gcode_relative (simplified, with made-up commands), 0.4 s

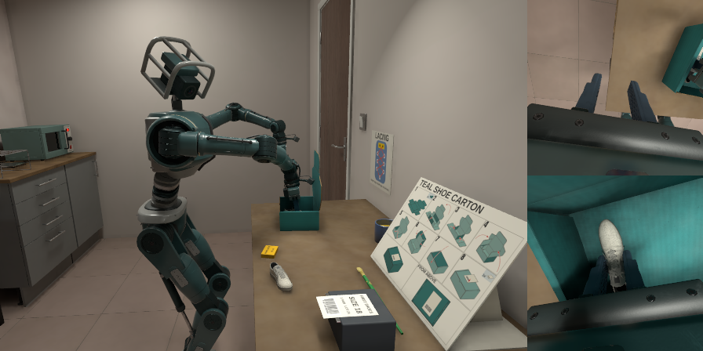R 510 48 27, 17 -1 -99, -10 -99 -1, 23. L 478 271 182, 13 -2 -99, -10 -99 0, 40. Base. Camera 296 -1334 507, 5 97 -22, 100 -6 -3

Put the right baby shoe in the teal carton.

T1 G91 G1 X-0.3 Y0.8 Z-0.1 A-0.3 B0.4 C0.0 S36.9
